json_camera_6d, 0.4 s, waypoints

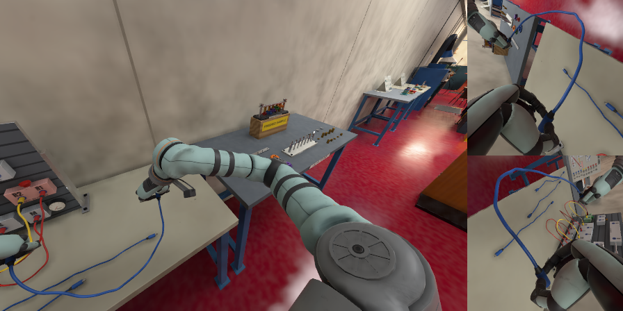R -232 121 477, -12 41 91, -90 35 -27, 3, tips 15 27 90, 16 48 92, 6 37 55. L -461 213 325, -51 57 64, -63 26 -73, 2, tips 14 -28 90, 16 -48 92, 6 -38 54. Base. Head -38 31. Camera 638, 4 -82 -57
{"right": {"position": [-0.232, 0.121, 0.477], "rotation": [0.429, 0.844, -0.323, -0.896, 0.351, -0.272], "gripper": 0.003, "thumb": [0.015, 0.027, 0.090], "index": [0.016, 0.048, 0.092], "middle": [0.006, 0.037, 0.055]}, "left": {"position": [-0.461, 0.213, 0.325], "rotation": [0.583, 0.780, -0.225, -0.628, 0.258, -0.734], "gripper": 0.002, "thumb": [0.014, -0.028, 0.090], "index": [0.016, -0.048, 0.092], "middle": [0.006, -0.038, 0.054]}, "base": [0.000, 0.000, 0.000], "head": [-0.657, 0.541]}

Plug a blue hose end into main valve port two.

{"right": {"position": [-0.234, 0.122, 0.477], "rotation": [0.430, 0.843, -0.323, -0.896, 0.354, -0.270], "gripper": 0.000, "thumb": [0.015, 0.030, 0.089], "index": [0.016, 0.045, 0.090], "middle": [0.005, 0.037, 0.055]}, "left": {"position": [-0.463, 0.214, 0.326], "rotation": [0.582, 0.782, -0.222, -0.626, 0.257, -0.736], "gripper": 0.000, "thumb": [0.015, -0.031, 0.089], "index": [0.016, -0.045, 0.090], "middle": [0.006, -0.038, 0.054]}, "base": [0.062, 0.076, -0.002], "head": [-0.656, 0.541]}
